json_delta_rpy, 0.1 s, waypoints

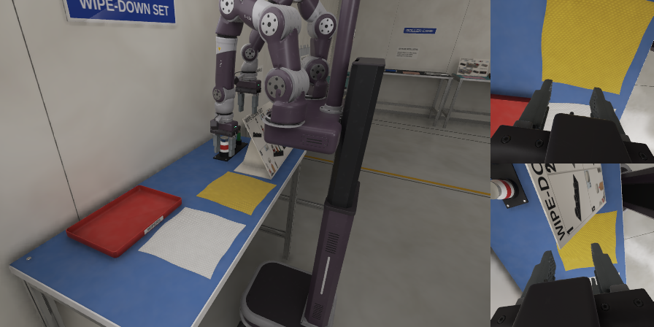R 290 -60 308, 0 0 -100, -100 7 0, 53. L 304 124 186, 1 -1 -100, -100 7 -1, 56. Base. Camera -161 978 608, 36 -82 -44, -91 -41 2

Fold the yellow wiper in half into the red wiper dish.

{"right": {"position": {"x": 0.2, "y": 0.0, "z": -0.1}}, "left": {"position": {"x": 0.5, "y": -0.8, "z": -0.4}, "rotation": {"roll": -0.1, "pitch": -0.1, "yaw": 0.3}}, "base": {"forward": -26.4, "left": 58.8, "turn_left": 0.0}}
